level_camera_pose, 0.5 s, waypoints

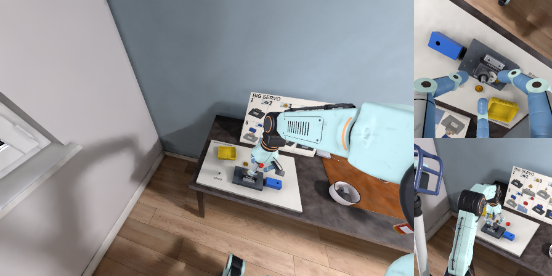R 218 526 308, 0 100 0, -96 0 27, 52, tips 0 -34 146, 30 17 146, -29 17 146. Base. Camera 664, 0 74 68, 100 0 0
R554631327500600500404500527052t500500500i500500500m500500500 B500500500

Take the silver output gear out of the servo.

R554635327500600501404500527045t500502500i498499500m502499500
